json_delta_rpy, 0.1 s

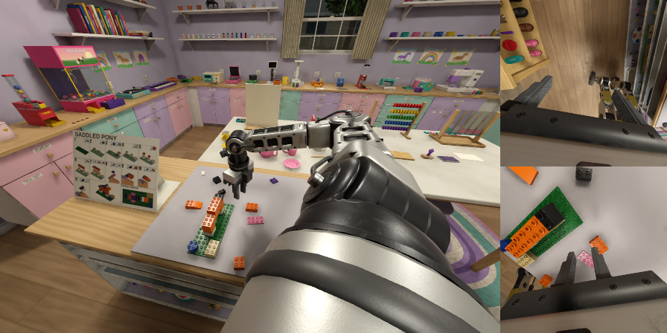R 353 -432 118, 0 0 -100, -5 -100 0, 29. L 351 395 377, 0 0 -100, 0 -100 0, 110. Base. Head -58 36. Camera 86 -74 560, 43 -69 -59, -85 -53 0

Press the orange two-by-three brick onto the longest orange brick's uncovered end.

{"right": {"position": {"x": -6.2, "y": -9.1, "z": -18.6}, "rotation": {"roll": 0.0, "pitch": 0.0, "yaw": 8.1}}}
